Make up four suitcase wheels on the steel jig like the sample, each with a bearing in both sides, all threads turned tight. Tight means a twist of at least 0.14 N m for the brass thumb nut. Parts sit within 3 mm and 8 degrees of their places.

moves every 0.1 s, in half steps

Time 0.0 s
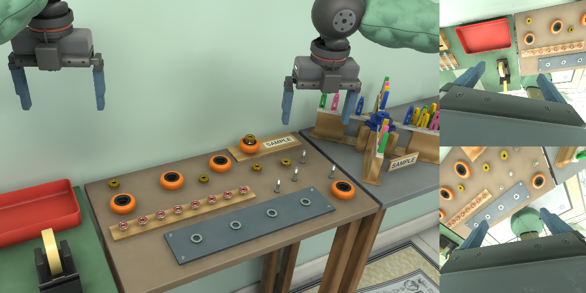C535 R553612436500600500600500508110e677573430 L439596413500600500600500508110e393579302

R502500499500500500460 L503500497500500500460
R507506502500498500460 L521510503500498500460
R512516508500496500460 L550526513500496500460e504494530
R520528515500494500460 L579542523500494500460e510480546
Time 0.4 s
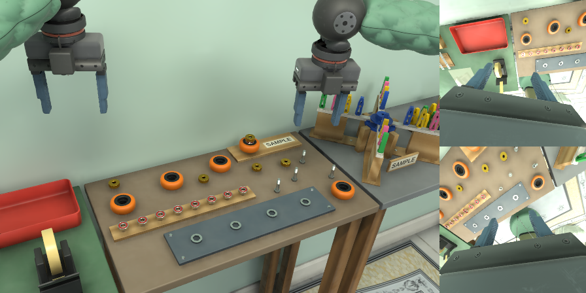C535 R554614438500600500600500510056e678573430 L445599415500600500600500510072e393578304

R525538521500492500460 L597552529500490500460e512466550
R528542524501490502478 L601552528501488502460e517456556
R529544526501488502500 L604554529500488500500e521454563
R529542526500488500500 L604552529502488499500e526454569
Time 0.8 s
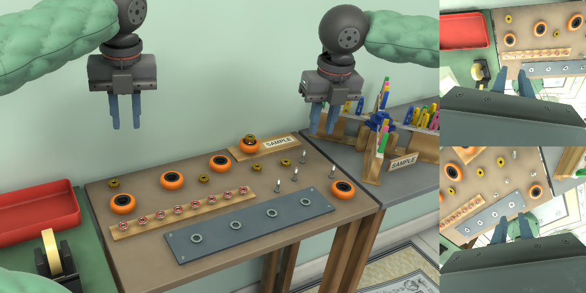C535 R559623443500600500598500517024e683579430 L465610421500600499598501518024e396570315

R529544526500490500500 L602552530502488499500e530456574
R528542524500490500500 L602554530502488499500e534456579
R530544524500490500500 L605556530500488500500e540454586
R532544526500488500500 L602554530500488500500e542462589
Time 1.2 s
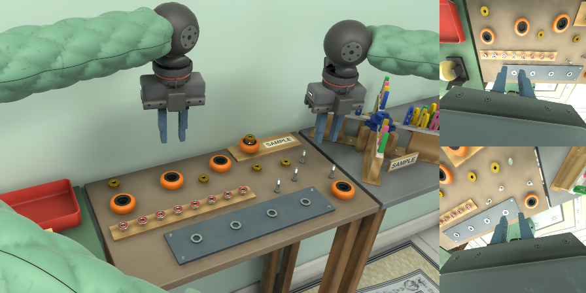C535 R565631448500600499597500524024e688585430 L486621428499600500596501526024e403561330

R530544527501488502500 L602554530502490499500e551462593
R526542525501490502500 L602554530502490499500
R529544526502490499500 L605554530502488499500
R530544524500490500500 L602554530502488499500e563478598
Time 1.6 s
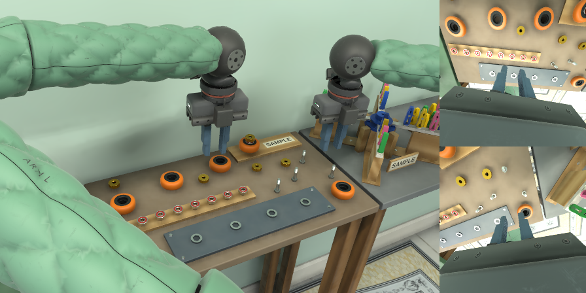C535 R570640454500600500595500532024e693590429 L506633435500600500594500534024e413554349

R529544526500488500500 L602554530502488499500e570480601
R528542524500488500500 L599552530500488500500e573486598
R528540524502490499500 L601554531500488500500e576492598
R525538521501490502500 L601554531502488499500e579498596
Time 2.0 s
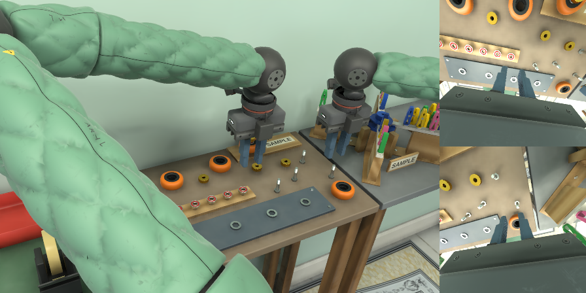C535 R576649460500600500592500539024e697595428 L527644441499600499591501542024e428550369

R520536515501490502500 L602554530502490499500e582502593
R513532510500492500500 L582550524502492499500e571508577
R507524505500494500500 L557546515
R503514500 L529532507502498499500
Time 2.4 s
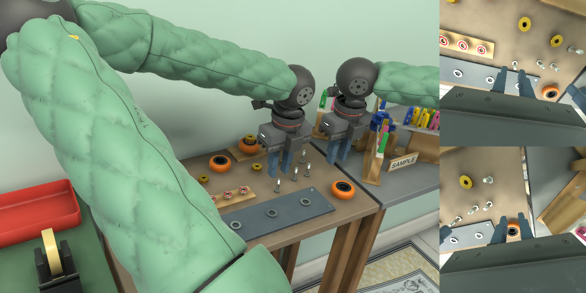C535 R578654462500600500590501544024e699599427 L542654446500600500589500546024e442551384

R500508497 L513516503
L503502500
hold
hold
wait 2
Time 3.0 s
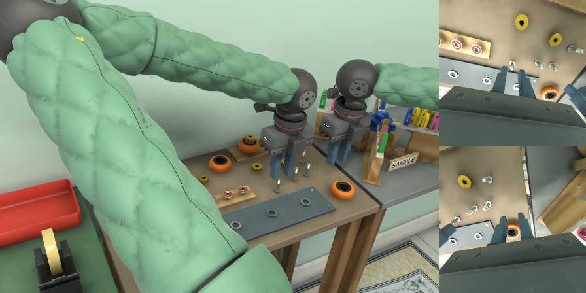C535 R578655462500600500590500544024e699599427 L542655446500600500589500546024e443552386

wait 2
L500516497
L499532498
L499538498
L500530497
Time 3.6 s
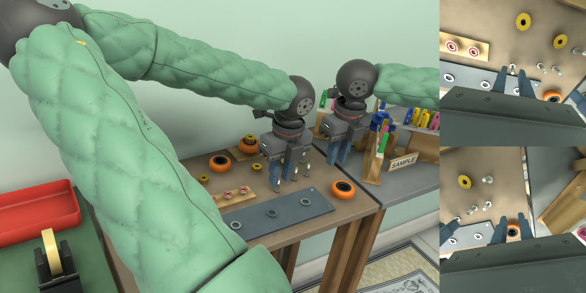C535 R578655462500600500590500544024e699599427 L542660446500600500589500546024e443554388

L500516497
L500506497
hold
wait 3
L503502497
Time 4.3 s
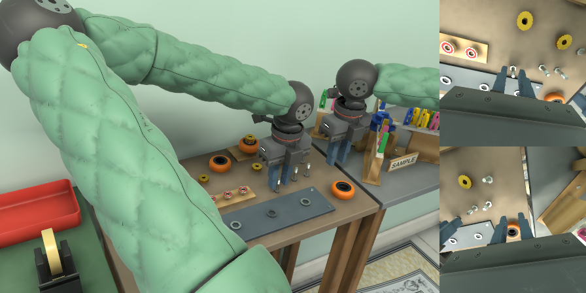C535 R578655462500600500590500544024e699599427 L542662446500600500589500546024e443555388

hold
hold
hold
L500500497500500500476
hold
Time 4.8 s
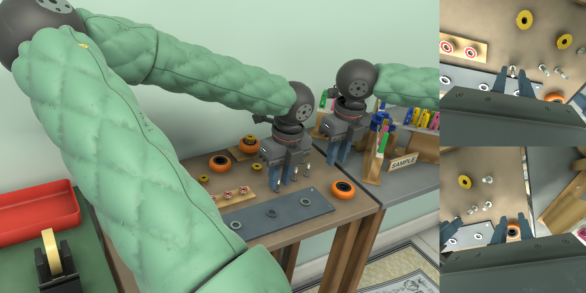C535 R578655462500600500590500544024e699599427 L542662446500600500589500546016e443555388

hold
hold
R497500497500504500500 L499484498e503490497
R487498497500510500500 L495454494e499478486
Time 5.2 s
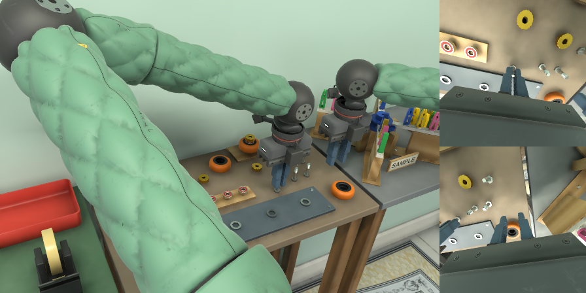C535 R578655462500600500590500544024e699599427 L542661446500600500589500546006e443555388

R477496498502518499500 L484434477e480472467
R470494499502526499500 L465432454500502500500e458476446
R466494500500530500500 L449444435
R463494499500532500500 L439458426498502501500
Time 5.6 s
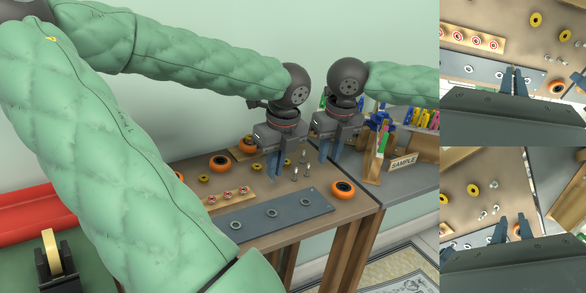C535 R572654462500600500596500528024e693598429 L536648438500600500589500546006e435549377

R463496499500530500500 L438480421498502501500e424528430
R464496501500532500500 L435506418e418556432
R470500501501532502500 L439530423500502500500
R474504500501532502500 L442544426498504501500
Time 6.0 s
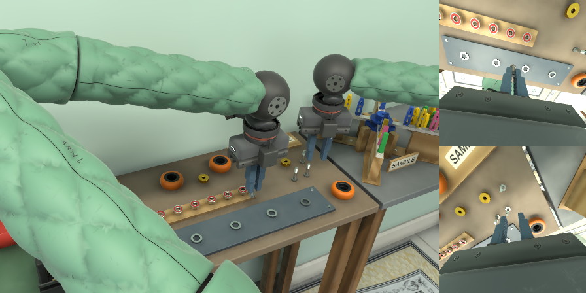C535 R565653462500600500600500506024e687598431 L523648422500600500590500544006e419557361

R486508499500524500500e481500505 L459548443e450566461
R494512499500514500500 L478550467e467564485
R500510500500506500500 L491542486500500500500
R502506499
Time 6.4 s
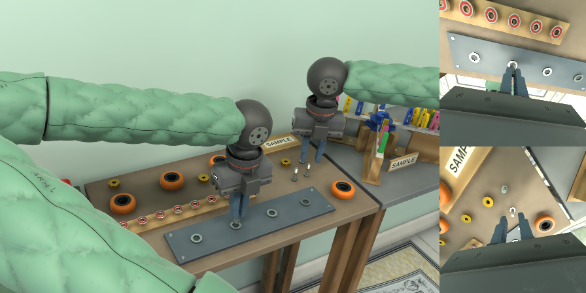C535 R562655462500600500600500493024e685598432 L517657414500600499590500543006e412568356

L502504499
hold
hold
hold
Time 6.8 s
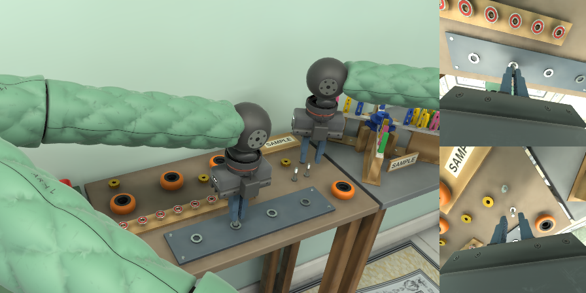C535 R562655462500600500600500494024e684598432 L516658414500600500590500543006e411568355

hold
R504500499
hold
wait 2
R502516499
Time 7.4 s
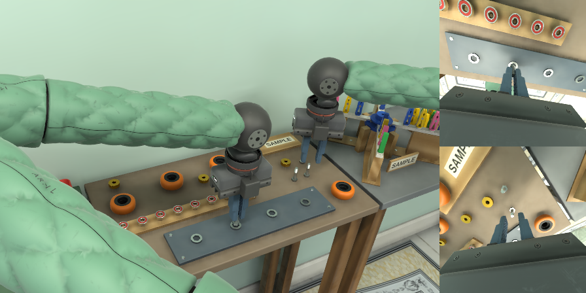C535 R563655462500600500600500494024e685598432 L517657414500600500590500543006e411568356

R502532499
R502538499
R502528499
R500516497
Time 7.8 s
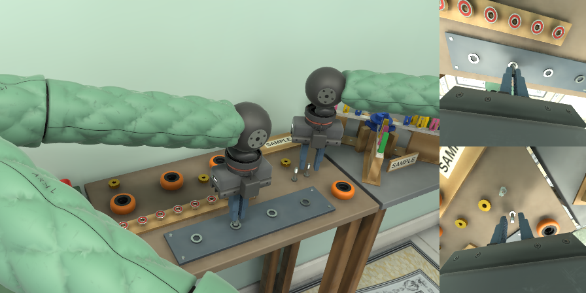C535 R563661462500600500600500494024e685602432 L517658415500600500590500543006e411568356

hold
hold
hold
R503500500500500500476
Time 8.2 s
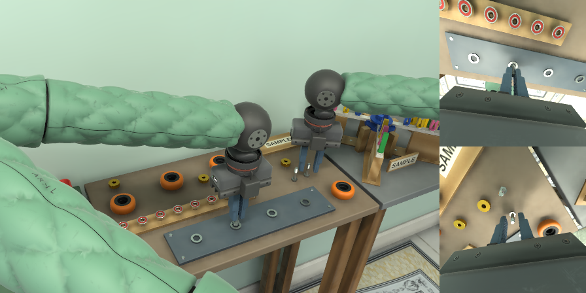C535 R562662462500600500600500494024e685602432 L517657414500600500590500543006e411568356

hold
R502500499
hold
R500496497
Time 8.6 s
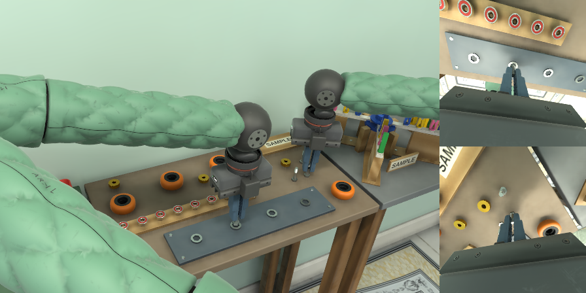C535 R563662462500600500600500494006e684602432 L517657414500600500590500543006e411568356

R503468497
R502438493e502466499
R498420476e499454498
R491430451
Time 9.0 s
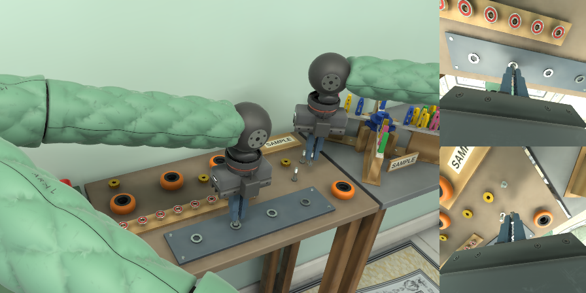C535 R562650459500600500600500494006e685596432 L517658414500600500590500543006e411568356

R486466426500498500500
R481502407
R481530404500498500500
R482540409e484518506
